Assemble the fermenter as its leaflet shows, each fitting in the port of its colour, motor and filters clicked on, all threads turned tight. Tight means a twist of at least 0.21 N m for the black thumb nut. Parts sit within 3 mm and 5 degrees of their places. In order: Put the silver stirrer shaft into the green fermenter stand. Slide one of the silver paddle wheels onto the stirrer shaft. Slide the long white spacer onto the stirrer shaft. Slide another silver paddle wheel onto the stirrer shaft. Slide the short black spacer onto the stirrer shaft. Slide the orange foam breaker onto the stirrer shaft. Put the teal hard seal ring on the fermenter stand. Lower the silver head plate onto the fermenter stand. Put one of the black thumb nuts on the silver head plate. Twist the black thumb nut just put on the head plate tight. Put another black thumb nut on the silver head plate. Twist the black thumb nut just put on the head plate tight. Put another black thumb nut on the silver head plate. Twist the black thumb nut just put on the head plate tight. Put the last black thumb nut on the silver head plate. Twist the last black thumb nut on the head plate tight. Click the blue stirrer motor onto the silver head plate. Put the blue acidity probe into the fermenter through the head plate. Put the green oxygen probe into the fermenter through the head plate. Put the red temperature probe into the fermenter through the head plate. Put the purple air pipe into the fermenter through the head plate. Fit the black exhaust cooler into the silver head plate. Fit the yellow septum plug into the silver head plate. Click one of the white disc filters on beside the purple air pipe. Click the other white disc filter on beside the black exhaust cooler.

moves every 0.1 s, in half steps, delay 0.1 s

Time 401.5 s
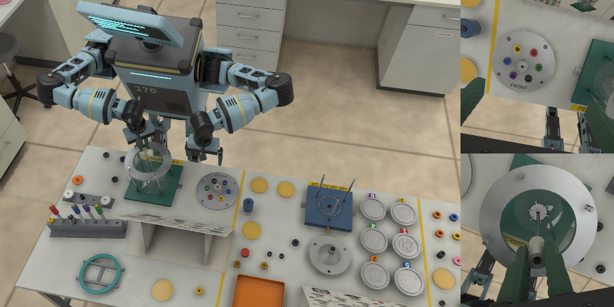C554 R414817484500600500411500454017e339749500 L477810464500600500402500519110e546747499

R498528510
R498524504
R499524502
R500528500
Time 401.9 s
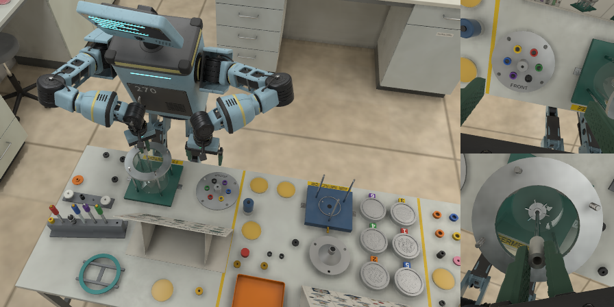C554 R413822485499600499411499454017e339751499 L477810464500600500402500519110e546747499

R500540500
R500552500e508520493
R500556500
R500556500
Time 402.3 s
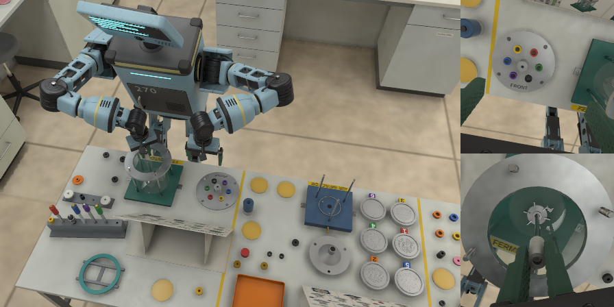C554 R413833485499600500411499454017e341757498 L477810464500600500402500519110e546747499

R499556502
R499556502
R498544499499500502500
R500532500
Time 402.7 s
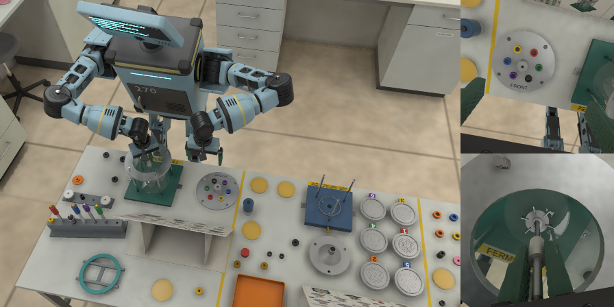C554 R413844485499600500411499454017e342764496 L477810464500600500402500519110e546747499

R500518500
hold
hold
hold
R500498500500500500515
